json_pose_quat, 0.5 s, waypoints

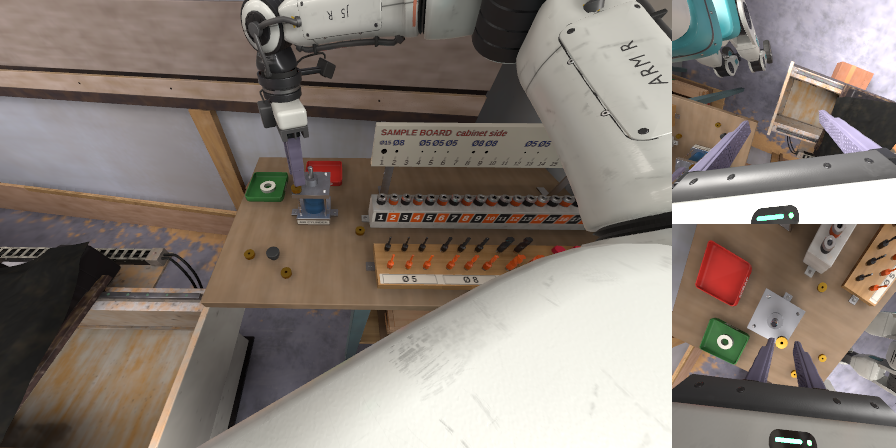R 550 -139 171, 0 -1 -100, -99 11 0, 35. L 318 305 344, 0 0 -100, 0 100 0, 128. Base. Head -26 50. Camera 139 -34 490, 57 -29 -77, -45 -90 0
{"right": {"position": [0.550, -0.139, 0.171], "rotation": [0.003, 0.669, -0.744, 0.002], "gripper": 0.035}, "left": {"position": [0.318, 0.305, 0.344], "rotation": [0.000, -0.001, 1.000, 0.000], "gripper": 0.128}, "base": [0.000, 0.000, 0.000], "head": [-0.462, 0.874]}

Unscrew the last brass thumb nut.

{"right": {"position": [0.555, -0.133, 0.142], "rotation": [0.000, 0.620, -0.785, -0.001]}, "left": {"position": [0.318, 0.305, 0.345]}}
